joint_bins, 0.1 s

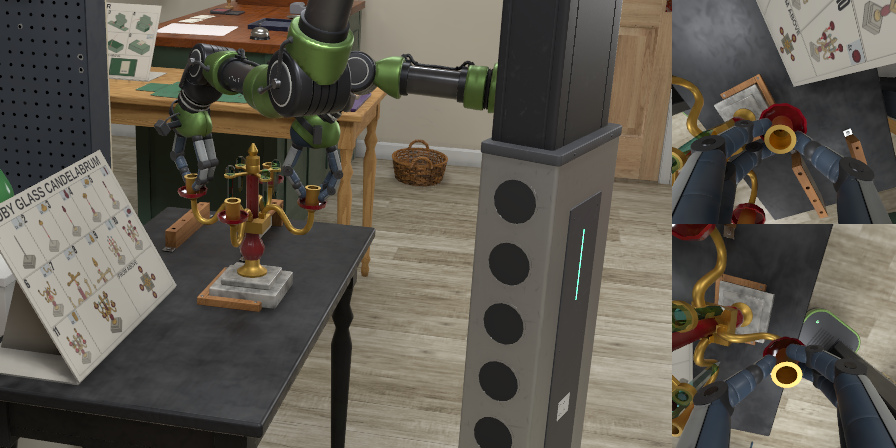R joints -21 -21 114 16 -53 155, 372 -83 958, 3 2 -100, -76 -65 -4, 14, tips 0 -16 145, 12 11 144, -12 19 147. L joints -25 17 74 -11 -54 -160, 586 1 958, -3 -1 -100, 99 -15 -3, 13, tips 0 15 144, 12 -21 146, -12 -11 145. Torso joints 822. Base. Camera -648 1371 1491, 52 -79 -32, -83 -56 3

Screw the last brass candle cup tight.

128 128 128 128 128 128 0 128 128 128 128 128 128 128 128 128 128 128 128 128 128 128 32 128 130 128 128 127 128 128 126 128 128 128 128 128
